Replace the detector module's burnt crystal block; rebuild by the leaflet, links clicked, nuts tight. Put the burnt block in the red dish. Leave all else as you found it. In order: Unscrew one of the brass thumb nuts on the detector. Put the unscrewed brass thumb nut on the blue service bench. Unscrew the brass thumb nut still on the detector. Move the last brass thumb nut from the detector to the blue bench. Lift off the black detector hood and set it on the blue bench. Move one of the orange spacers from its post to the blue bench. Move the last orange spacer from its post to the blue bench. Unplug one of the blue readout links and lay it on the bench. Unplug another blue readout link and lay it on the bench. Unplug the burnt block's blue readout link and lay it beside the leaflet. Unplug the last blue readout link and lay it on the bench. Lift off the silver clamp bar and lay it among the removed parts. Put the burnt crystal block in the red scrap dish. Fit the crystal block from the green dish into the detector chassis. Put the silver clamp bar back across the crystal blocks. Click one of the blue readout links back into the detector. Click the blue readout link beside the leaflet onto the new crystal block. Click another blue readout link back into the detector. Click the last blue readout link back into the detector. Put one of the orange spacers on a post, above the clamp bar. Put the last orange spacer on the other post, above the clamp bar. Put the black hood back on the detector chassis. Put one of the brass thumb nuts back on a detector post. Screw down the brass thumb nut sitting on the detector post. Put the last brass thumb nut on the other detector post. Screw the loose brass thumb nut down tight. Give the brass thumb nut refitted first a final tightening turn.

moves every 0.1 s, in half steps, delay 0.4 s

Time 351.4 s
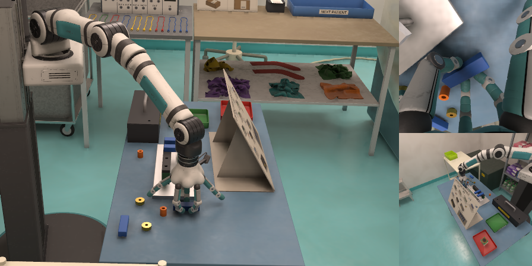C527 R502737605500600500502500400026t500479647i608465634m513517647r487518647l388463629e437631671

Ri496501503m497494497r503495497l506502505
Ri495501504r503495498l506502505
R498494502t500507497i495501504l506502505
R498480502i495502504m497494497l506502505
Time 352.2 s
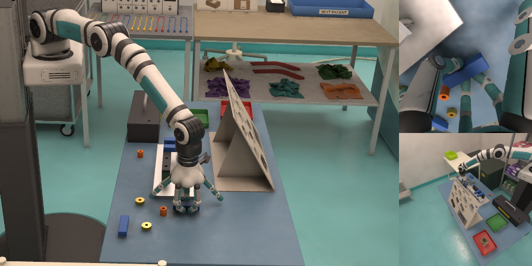C527 R502737605500600500502500400024t500480646i602466638m511516647r489516646l395466635e437631671

R489412548l507502504
R485424566l506502503
R481440580l505502503
R480456592
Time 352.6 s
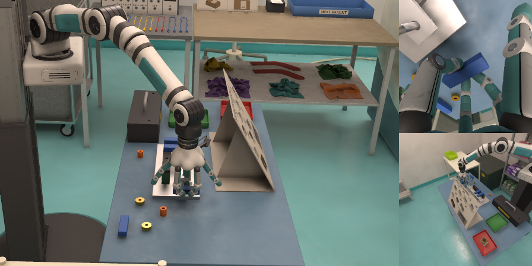C527 R501721607501600500502500400023t500480647i597468642m511516647r489516646l402468640e436618673

R478470598
R478484598
R478496598
R480512594
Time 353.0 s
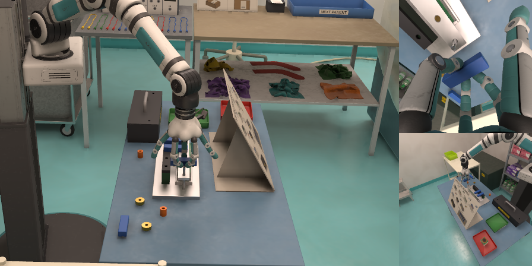C527 R498706623501600499502499400023t500480647i595469643m512516647r489516646l409470644e432596682

R481530584
R487550556
R493560530500498502500r501494497
R494550512
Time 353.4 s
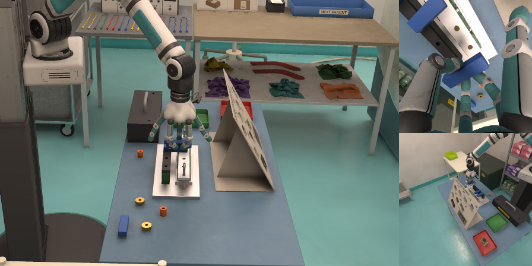C527 R494704642501600500502499400023t500480647i595469643m512516647r489516646l410471645e428582694

R496530504
R496512500
R498502500
hold
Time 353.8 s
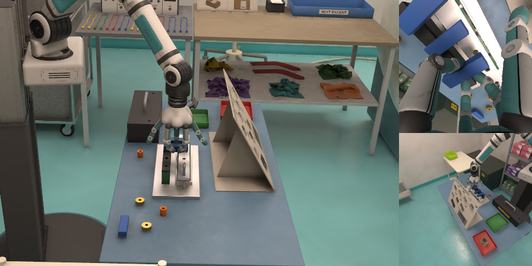C527 R491716656500600499503499400023t500480647i595469643m512516647r489516646l410471645e430582698

hold
R498506500502502498500t500511495i506498496m497492496r503493497l498500499
R496516498502504496500t500520489i507497495m492485491r508486492l495499497
R496520500t500529480m486478484r513479485l496499498
R498518502t500530478i504499497m486476482r513478483l499499499
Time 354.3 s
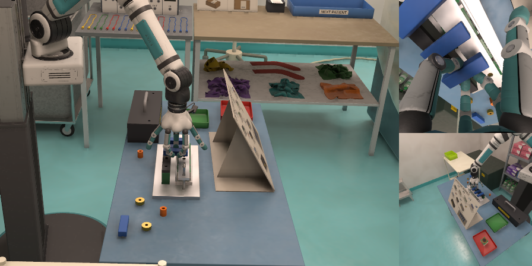C527 R491719656500600500503500400023t500480647i595469643m512516647r489516646l410471645e432584697

R498516502t500530478i502500498m486477483r512478484l502500501
R498520500t500529479l503501501
R498520500i502499499m488477484l503501501
Rm485479484r514479485
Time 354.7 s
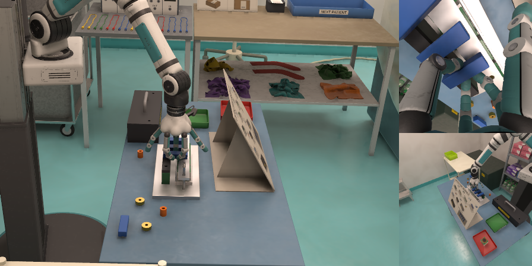C527 R491722655501600501501501400021t500481646i598468641m511515646r490515646l407470643e433585695

R496518502500500502500
hold
hold
R496504502
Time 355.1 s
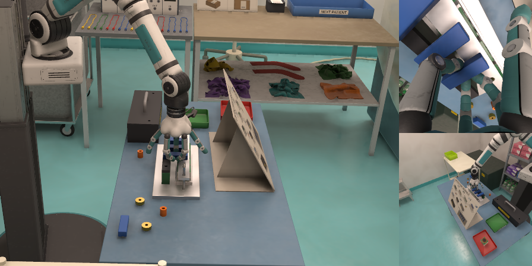C527 R491723655502600500502500400020t500481646i597469642m510514645r490515645l410471644e433586695

R496492500
R498490500
hold
hold
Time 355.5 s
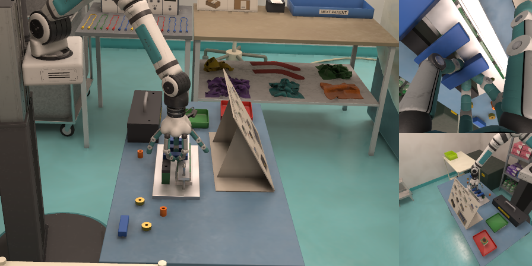C527 R491723655502600500502500400019t500482646i599468640m509515645r491515645l411471645e433586695

Rt500516492m493488493r507488493
Rt500501500m501500500r500499500
Rt500499500r500501500
Rm501501500r499501500
Rt500501498
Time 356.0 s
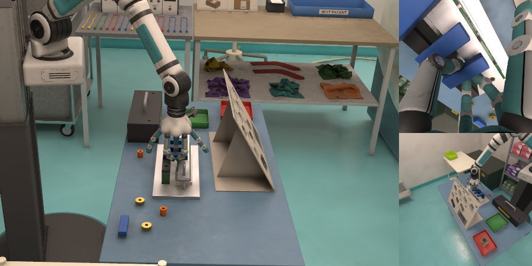C527 R491722656501600500502500400019t500482646i600467640m508515645r491515646l411471645e433586695

Rt500500499i501500499m501501500r498501500l498500499
Rt500498499m503503500r498502500
R496494502t500498499
R496478502m502502500
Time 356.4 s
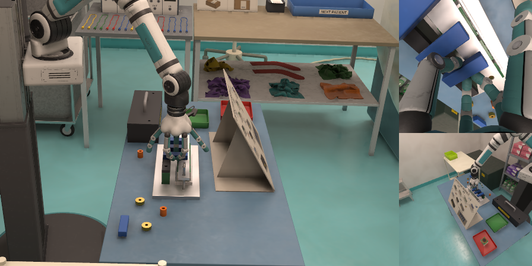C527 R491721655501600500501500400024t500479647i600467640m509517646r491517646l411471645e433585695

R496464498500498500500t500499500i505498496m502501500r498502500l491497495
R488464478500488500500t500499501i509497493r497501500l488496493
R477470454500478500500i510497492m502501500r497501500l484494490
R467484427500466500500t500499501i508498494m502501501l487495491
R458494409500454500500i505499496l490496492
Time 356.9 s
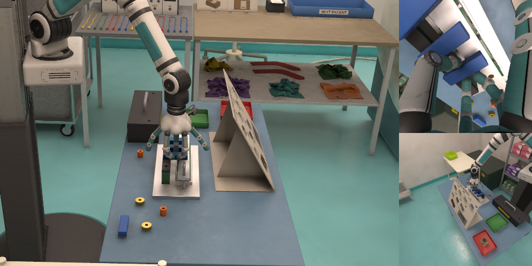C527 R491719655501600500502500400029t500477645i600467639m512519646r489519646l409471644e432584696

R454498401500446500500i502499498
R454498399498444500500l497499497
R452498399498440500500
R452498401498438500500i501500499l499500499
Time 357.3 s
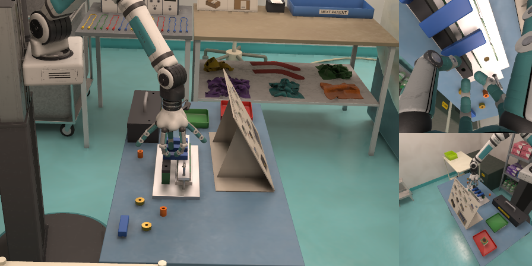C527 R487713646501600500518500402033t500476646i610464632m514520646r486520646l393465634e428582693

R454498401498436500500
R454498401498436502500
R454498401498438502500
R454502403498440500500
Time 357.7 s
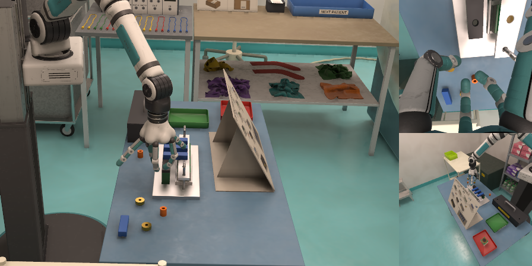C527 R477713623501600501558500419034t500475647i612463630m515521647r486520646l388463630e423587682

R456516405500444500500
R459532413500448500500
R469552435498456500500
R481564462498464500500
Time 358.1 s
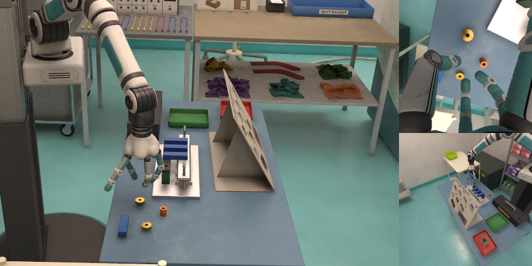C527 R467713600500600501589500455034t500475647i613464629m515521647r486520646l388463629e419596671

R492556486498480500500
R498536498
R500514500
R500504502498500500500
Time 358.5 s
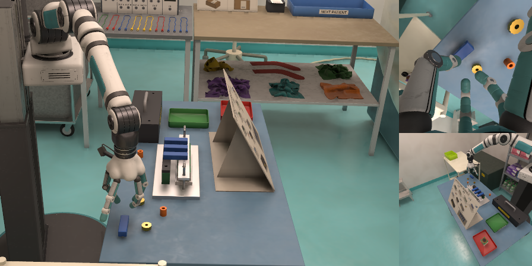C527 R459721581500600501600500493034t500475647i613464629m515521647r486520646l387463629e416612661

R500498502
hold
hold
hold
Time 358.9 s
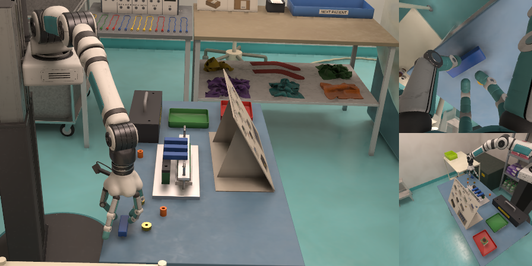C527 R458730579500600501600500503034t500475647i613464629m515521647r486520646l387463629e416620658

hold
R500498502
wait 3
R498514502
R498528502500498498500
R500532502
R500524502
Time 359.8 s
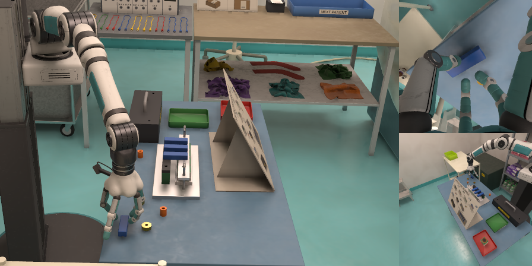C527 R458730579499600500600501503034t500475647i613464629m515521647r486520646l387463629e416620659

R498512502
hold
hold
hold
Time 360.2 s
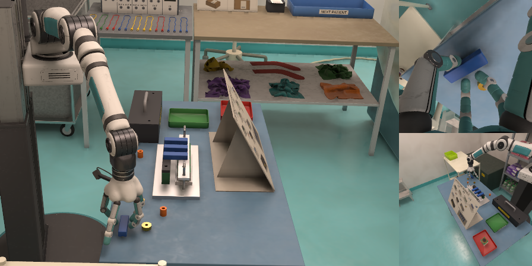C527 R458735579500600500600500503034t500475647i613464629m515521647r486520646l387463629e416623658

Rt500502500m499498500r500499500
Rt500505500m497495500r502496500
Rt500508500m495493500r505494500
Rt500505500m497495500r504495500
Rt500500499m499499499r501498500
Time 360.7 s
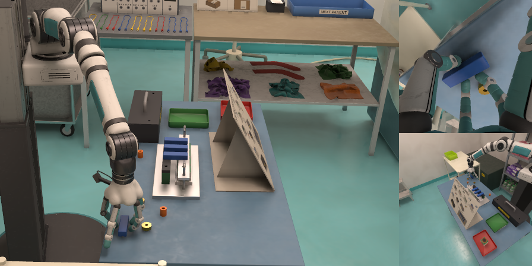C527 R458737579500600500600500503034t500475647i613464629m515521647r486520646l387463629e416624658

Rt500504497i499500501m498497497r501498498l501500501
Rt500508496i495501505m496494496r502496497l505502505
R500498502500502500500i494502505l506502505
Ri494502505m497495498l506502505
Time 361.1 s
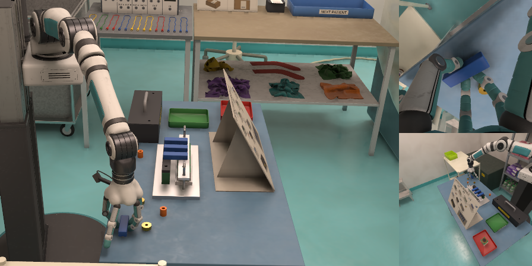C527 R458737579500600500600500503025t500480648i613464629m512517648r488517647l387463629e416624658

R498494502i494502505m498495498r502496498l506502505
R498478502i494502505l506502505
R500458504500496500500i494502505l506502504
R504430512500478500500i494502504l506502504
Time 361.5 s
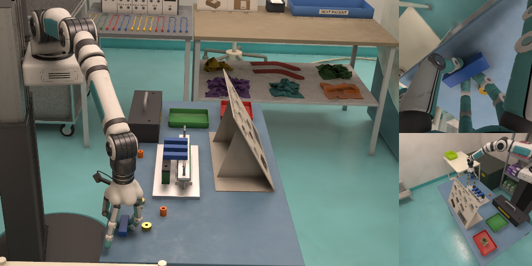C527 R458737579500600500600500503023t500480647i608465634m511516646r488516646l392465634e416625658

R508410522500462500500m498494498l505502504
R519408540500454500500l507502504
R529418560500450500500i497501502l505501503
R537434575500446500500i495501503m498494497r501495498l501500500
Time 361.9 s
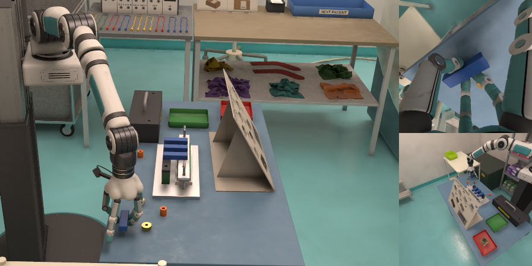C527 R458733579500600500600500504024t500480647i603467638m511516647r488516646l398467638e416621658

R541450585500444500500l501501501
R544468591502442502500i498501501l502501501
R546478593502442502500
R548488595500442500500i499501500m499494498l501500500
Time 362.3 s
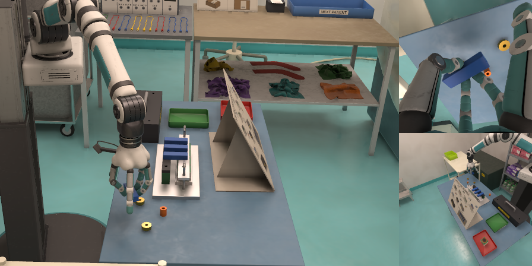C527 R463712589500600500591500542023t500480647i597468641m511516647r489516646l406469643e417603665

R548494595500442498500l501500500
R546496595502442500500i497501501l502500501
R546498595502444500500i496501501l503501501
R546508595500448500500
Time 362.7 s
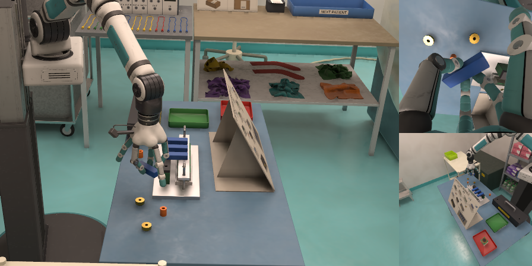C527 R472706607499600500568500573023t500480647i594470643m511516647r488516646l407470644e420591677

R544520589500454500500
R531538567502462500500
R519552542502470498500
R506546520500482498500
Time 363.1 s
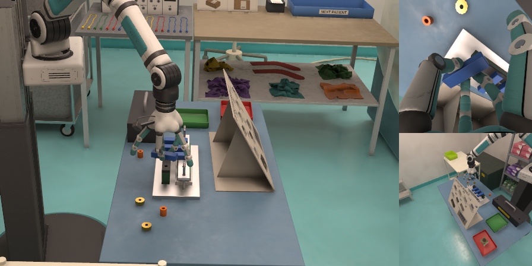C527 R485706631500600500524500597023t500480647i590471644m511516647r488516646l410470645e424584687

R500530506
R498514502
hold
hold
